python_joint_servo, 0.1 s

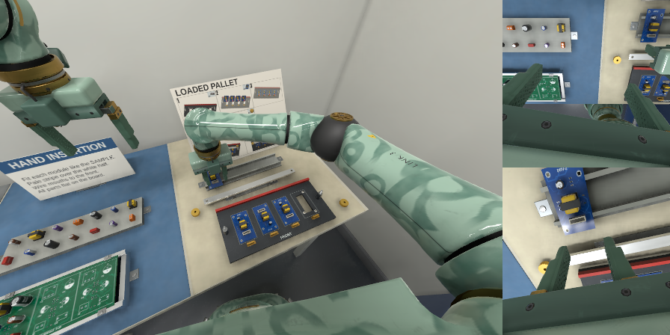R joints 86 2 -89 73 112 -106 93, 492 42 75, -1 -1 -100, 22 -98 0, 46. L joints 127 50 -103 107 148 -115 93, 456 243 288, 0 0 -100, 0 -100 0, 110. Torso joints 309. Base. Head -10 50. Camera 153 -13 521, 63 -11 -77, -17 -98 0
right.servo_j([1.505, 0.028, -1.555, 1.280, 1.961, -1.853, 1.624])
right.gripper.move(0.046)
left.servo_j([2.216, 0.873, -1.803, 1.865, 2.580, -1.999, 1.628])
left.gripper.move(0.110)
torso.move(0.309)
base.move(0.000, 0.000, 0.000)
head.move(-0.176, 0.874)

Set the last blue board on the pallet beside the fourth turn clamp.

right.servo_j([1.493, -0.090, -1.513, 1.000, 1.921, -1.834, 1.441])
